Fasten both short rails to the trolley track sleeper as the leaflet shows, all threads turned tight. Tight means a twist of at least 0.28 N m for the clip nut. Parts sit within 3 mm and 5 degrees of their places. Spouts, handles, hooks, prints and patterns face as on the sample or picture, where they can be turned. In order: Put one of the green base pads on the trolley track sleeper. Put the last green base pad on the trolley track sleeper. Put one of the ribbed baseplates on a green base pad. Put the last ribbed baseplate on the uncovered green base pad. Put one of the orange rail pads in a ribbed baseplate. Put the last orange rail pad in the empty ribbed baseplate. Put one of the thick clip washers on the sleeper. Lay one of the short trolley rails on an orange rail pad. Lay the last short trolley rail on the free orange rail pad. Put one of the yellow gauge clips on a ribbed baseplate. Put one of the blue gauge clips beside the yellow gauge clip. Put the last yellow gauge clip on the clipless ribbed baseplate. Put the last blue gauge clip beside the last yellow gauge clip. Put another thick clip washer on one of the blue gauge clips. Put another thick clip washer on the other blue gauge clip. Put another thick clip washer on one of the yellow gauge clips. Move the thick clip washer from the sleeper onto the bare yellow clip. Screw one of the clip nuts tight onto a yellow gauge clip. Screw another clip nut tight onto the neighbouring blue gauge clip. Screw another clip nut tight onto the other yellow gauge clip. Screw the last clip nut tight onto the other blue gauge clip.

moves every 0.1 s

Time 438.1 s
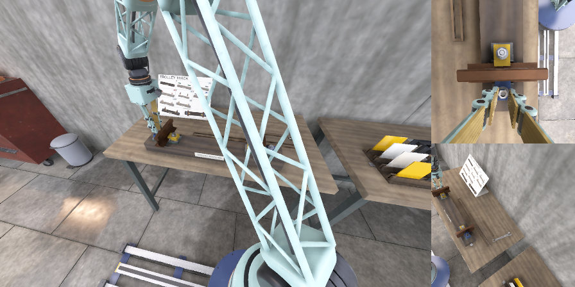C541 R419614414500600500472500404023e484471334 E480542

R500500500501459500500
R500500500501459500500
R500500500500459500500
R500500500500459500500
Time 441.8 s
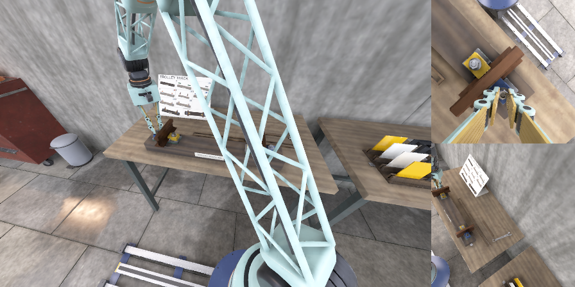C541 R419615414500600500411500454018e483471334 E480542

R500500500500542500500
R500500500500541500500
R500500500500541500500
R500500500500542500500
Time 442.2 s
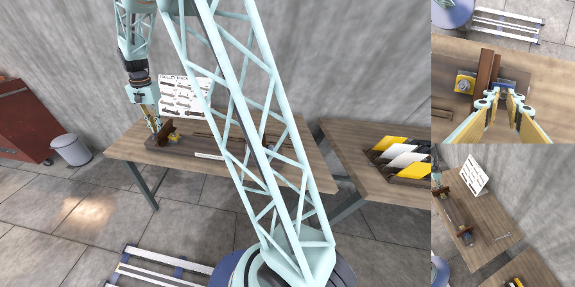C541 R419615414500600500402500521018e483471334 E480542

R500500500500542500500
R500500500500541500500
R500500500500541500500
R500500500500541500500
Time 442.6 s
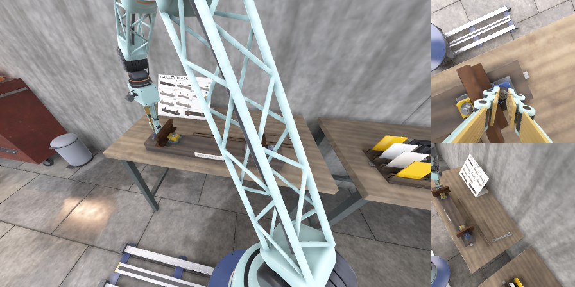C541 R419615414500600500432500574018e483471334 E480542

R500500500500542500500
R500500500500542500500
R500500500500541500500
R500500500500541500500
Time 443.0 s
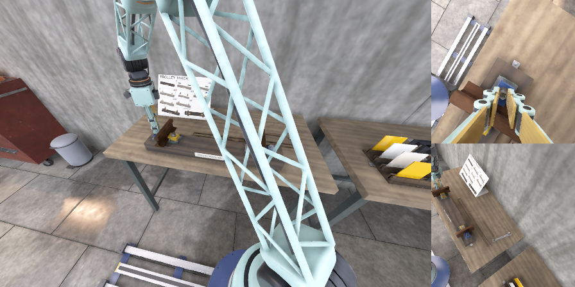C541 R419615414500600500487500599018e483471335 E480542

R500500500500542500500
R500500500500542500500
R500500500500537500500
R500500500500529500500
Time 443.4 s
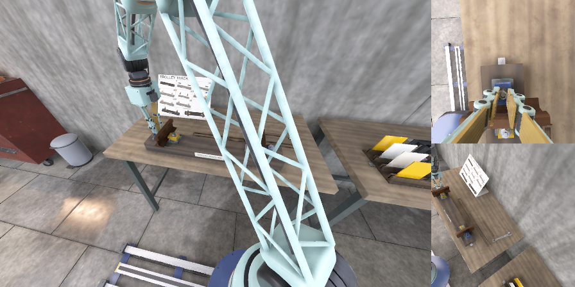C541 R419615414500600500544500590018e483471335 E480542

R500500500500520500500
R500500500500513500510
R500500500500507500505
hold
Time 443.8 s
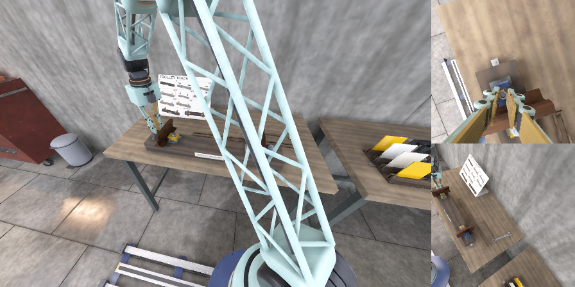C541 R419615414500600500563500578020e483471335 E480542

hold
hold
hold
R500497500500485500500
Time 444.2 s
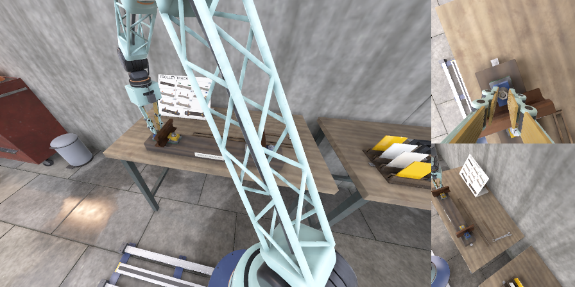C541 R419615414500600500563500578023e483471335 E480542

R500495500500470500500
R500495500500462500500
R500499500500460500500
R500500500500459500500
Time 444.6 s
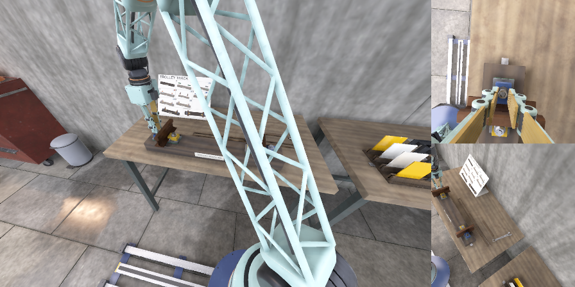C541 R419614414500600500518500598023e483471334 E480542

R500500500500459500500
R500500500500459500500
R500500500500459500500
R500500500500459500500
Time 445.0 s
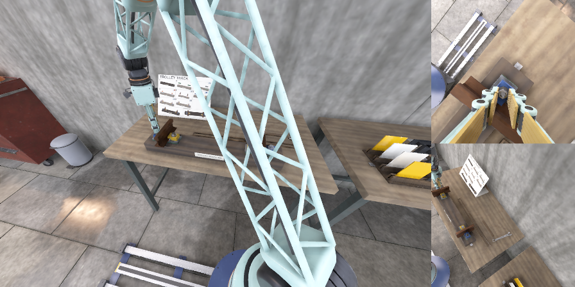C541 R419614414500600500459500591023e483471334 E480542

R500500500500459500500
R500500500500459500500
R500500500500458500500
R500500500500458500500
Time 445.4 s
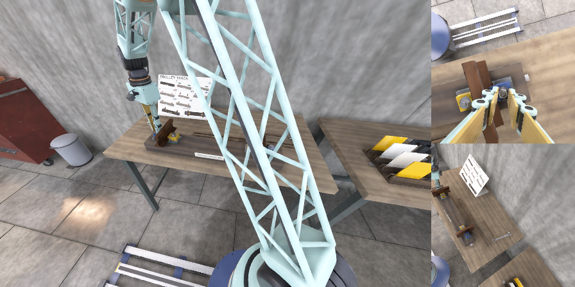C541 R419614414500600500414500551023e483471334 E480542

R500500500500459500500
R500500500500459500500
R500500500500459500500
R500500500500459500500
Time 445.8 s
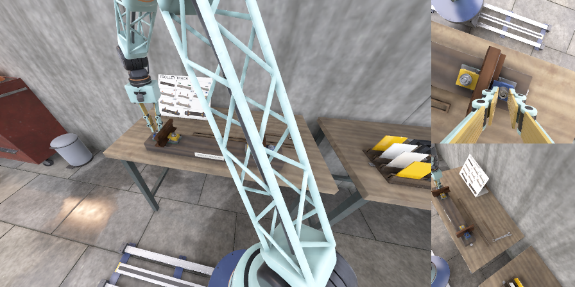C541 R419614414500600500400500500023e483471334 E480542

R500500500500459500500
R500500500500459500500
R500500500500459500500
R500500500500459500500
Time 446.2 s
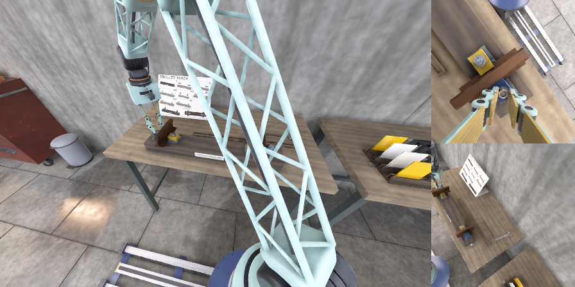C541 R419614414500600500422500437023e483471334 E480542

R500500500500459500500
R500500500500459499500
R500500500500459500500
R500500500500459500500
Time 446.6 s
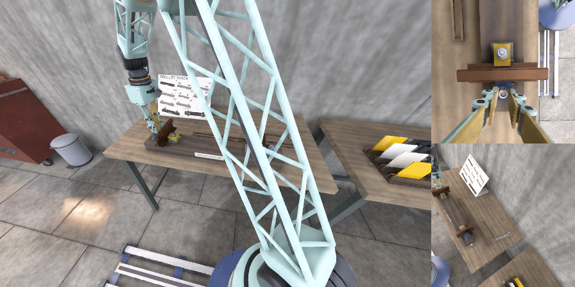C541 R419614414500600500472500404023e483471334 E480542

R501500500500459500500
R499500499500459500500
R500500500500459500500
R500500500500459500500
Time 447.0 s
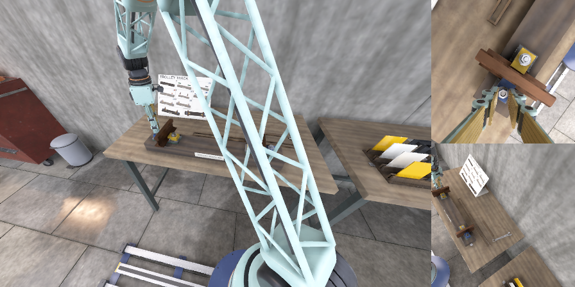C541 R419614414500600500531500405023e483471334 E480542

R500500500500458500500
R500500500500458500500
R500501500500459500500
R500501500500459500500
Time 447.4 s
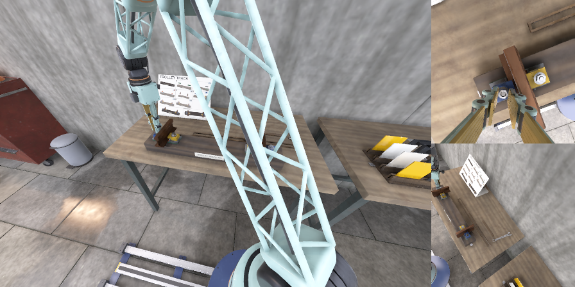C541 R419614414500600500580500440023e483471334 E480542

R500502500500464500500
R500503500500472500500
R500504500500481500500
R500503500500488500485
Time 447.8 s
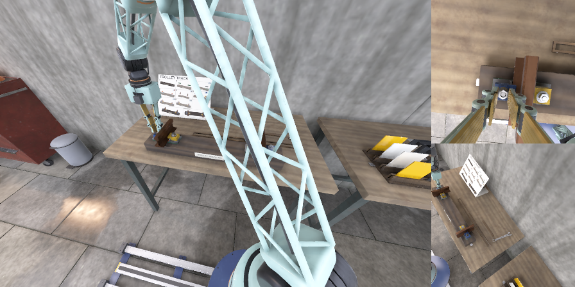C541 R419615414500600500598500479023e483471335 E480542

R500501500500494500500
hold
hold
hold
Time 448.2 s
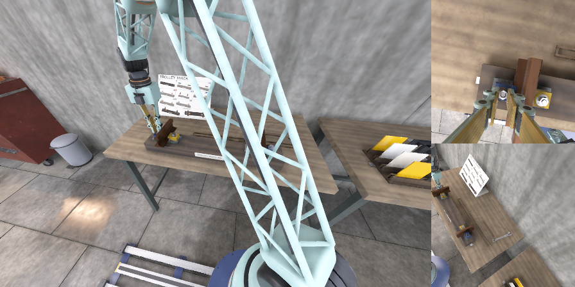C541 R419616414500600500599500485018e483472335 E480542

R500500500500510501500
R500500500500525501500
R500500500500536500500
R500500500500540500500
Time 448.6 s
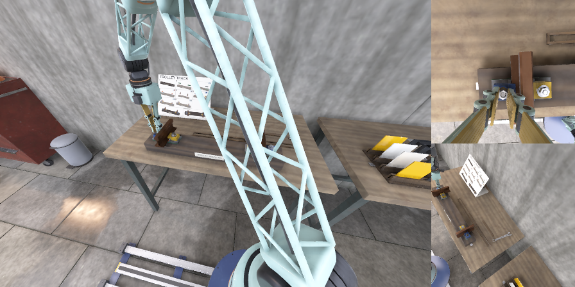C541 R419616414500600500589500455018e483471335 E480542

R500500500500541500500
R500500500500541500500
R500500500500541500500
R500500500500541500500
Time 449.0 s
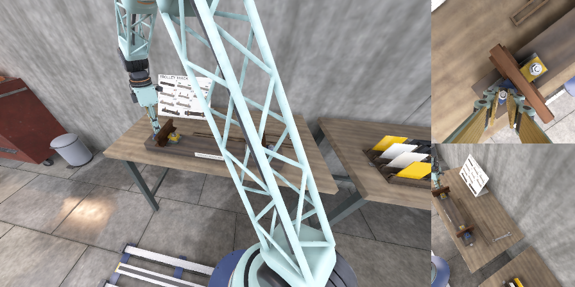C541 R419616414500600500548500412018e483471335 E480542

R500500500500541500500
R500500500500542500500
R500500500500542500500
R500500500500541500500
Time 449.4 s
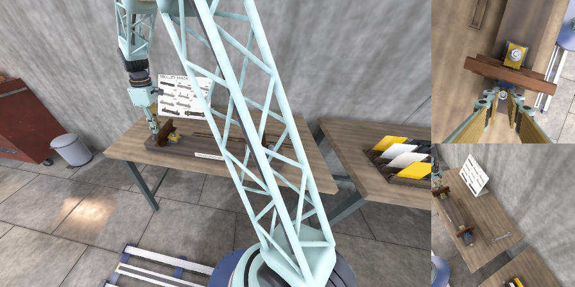C541 R419616414500600500489500401018e483471335 E480542

R500500500500541500500
R500500500500542500500
R500500500500542500500
R500500500500541500500
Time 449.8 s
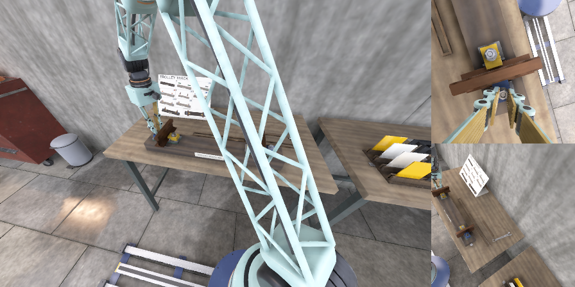C541 R419616414500600500434500425018e483471335 E480542

R500500500500541500500
R500500500500541500500
R500500500499542500500
R500500500500542500500
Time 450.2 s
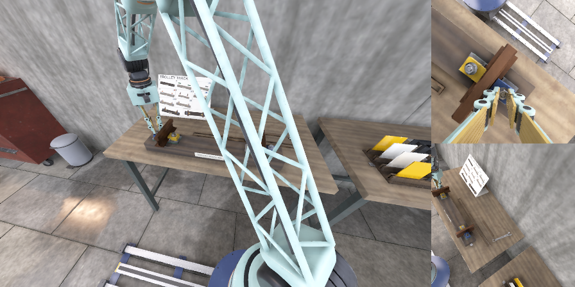C541 R419616414500600500403500476018e483471335 E480542

R500500500500541500500
R500500500500541500500
R500500500500542500500
R500500500500542500500
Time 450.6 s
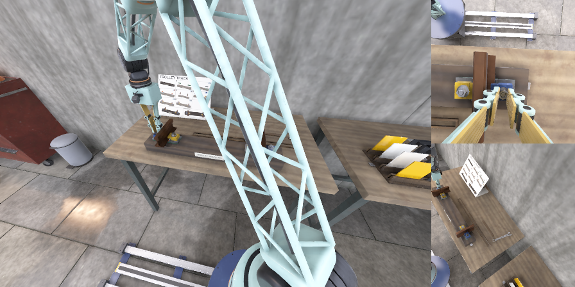C541 R419616414500600500407500536018e483471335 E480542

R500500500500541500500
R500500500500541500500
R500500500500541500500
R500500500500541501500
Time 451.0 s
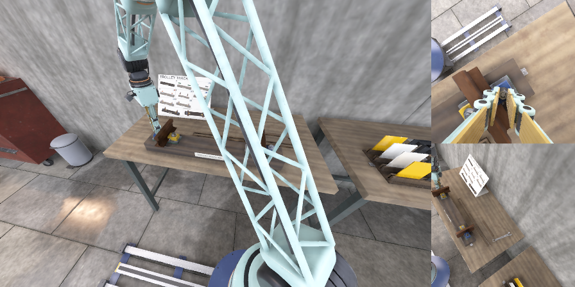C541 R419616414500600500444500583018e483472335 E480542

R500500500500542500500
R500500500500542500500
R500500500500541500500
R500500500500541501500
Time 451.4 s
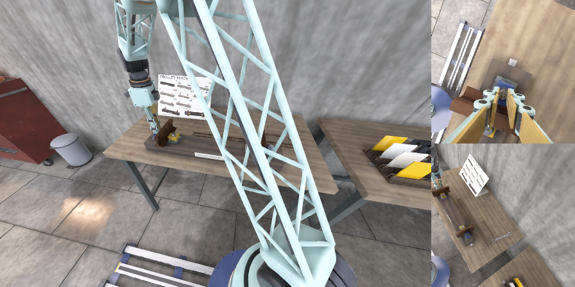C541 R419616414500600500502500600018e483472335 E480542

R500500500500542500500
R500500500500538500500
R500500500500529500500
R500500500500520500500
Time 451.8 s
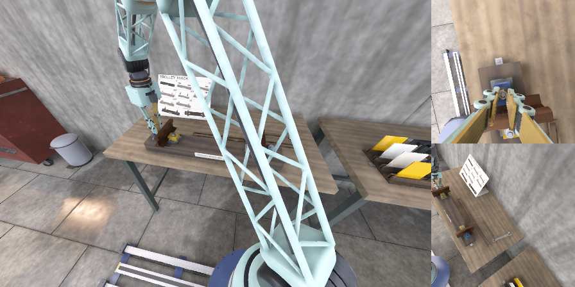C541 R419616414500600500553500585018e483472335 E480542

R500500500500513500510
R500500500500507500505
hold
hold
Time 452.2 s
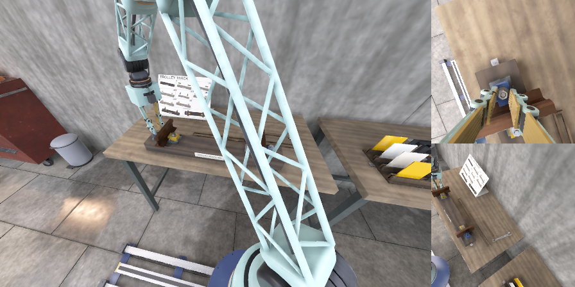C541 R419616414500600500563500578028e483471335 E480542

hold
hold
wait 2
R500497500500485500500
R500495500500471500500
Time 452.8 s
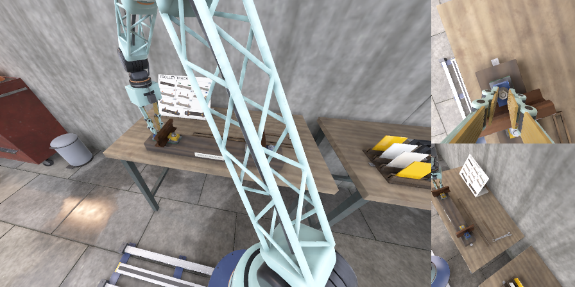C541 R419616414500600500557500582023e483471335 E480542

R500495500500462500500
R500499500500460500500
R500500500500459500500
R500500500500458500500
